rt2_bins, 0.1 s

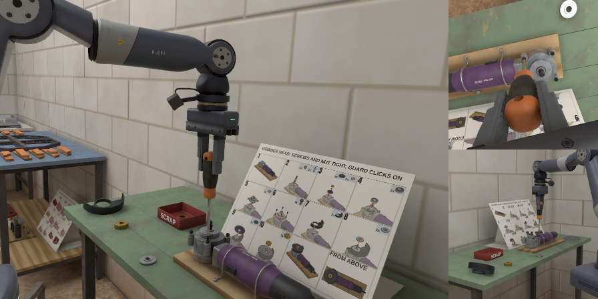R 553 58 249, 1 0 -100, -48 88 -1, 31. Camera 348 -617 411, 32 93 -17, 95 -32 6

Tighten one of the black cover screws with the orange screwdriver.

0 128 129 128 128 128 83 255
